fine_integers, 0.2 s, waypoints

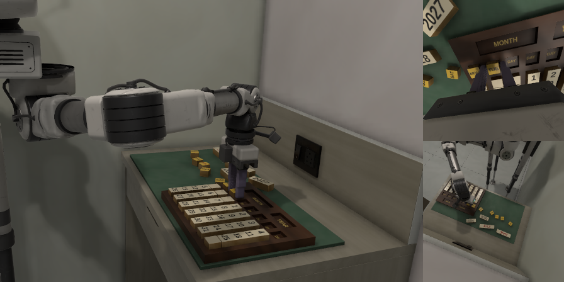R 662 -114 42, 0 0 -100, 1 -100 0, 30. Camera 240 -971 437, 36 89 -28, 93 -36 5
66159,-11408,4211,-31379,-133,-24,3011

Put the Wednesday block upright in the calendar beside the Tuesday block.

66175,-11309,5411,-31376,-130,-28,3011
